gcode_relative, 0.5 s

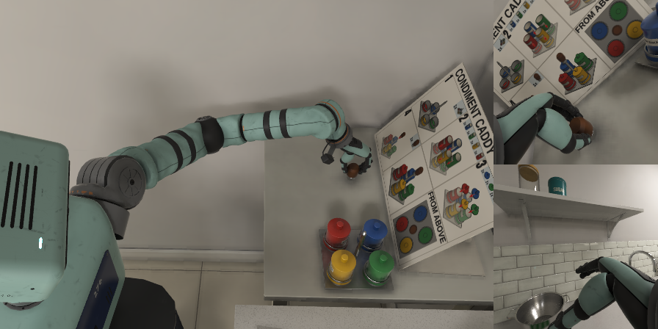R 461 -206 347, 68 53 -51, 72 -58 37, 81, tips 13 -10 103, 18 89 104, 3 89 105. L 564 498 41, 0 0 -100, -98 -18 0, 23, tips 13 -21 104, 19 -57 105, 5 -57 105. Base. Camera 387 -188 874, -9 63 -77, 99 13 -2

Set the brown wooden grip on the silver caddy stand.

T1 G91 G1 X-0.1 Y-0.4 Z0.0
T2 G91 G1 X0.2 Y-81.5 Z64.6 A0.3 B-0.1 C12.2 S8.8
